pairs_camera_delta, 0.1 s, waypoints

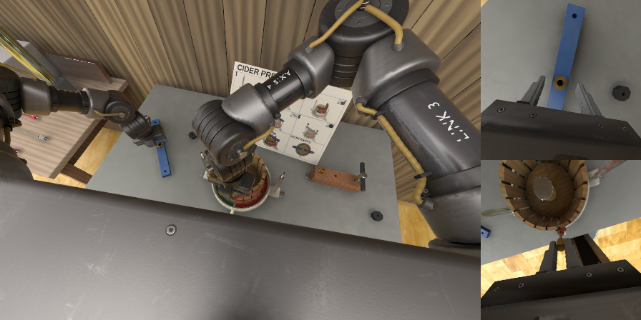R -22 89 549, 0 45 89, 93 32 -17, 15. L -366 -82 812, -11 16 98, 94 -30 15, 60. Base. Camera 1498, 0 -46 -89

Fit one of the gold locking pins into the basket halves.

R: position x=+0 y=+4 z=+7 rotation rx=+0.0 ry=+0.1 rz=+0.0 grip=-15 | L: position x=+0 y=+0 z=+0 rotation rx=-0.3 ry=+0.3 rz=+0.7 | base forward=+0 left=+0 turn_left=+0.1
